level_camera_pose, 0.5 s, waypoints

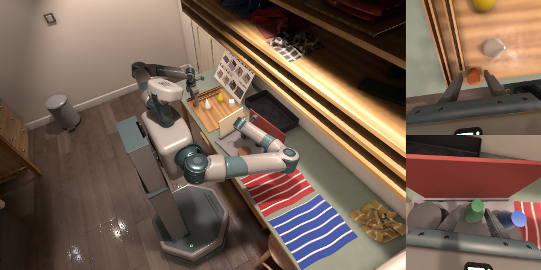R 223 1253 1027, 49 84 24, 44 0 -90, 69. L -204 1271 1456, 0 100 0, 44 0 -90, 64. Base. Camera 1318, -8 75 66, 99 11 0
R556813507549584524544500410069 L449818614500600500544500410064 B500500500

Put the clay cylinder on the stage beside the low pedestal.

R544787496542588521544500410069
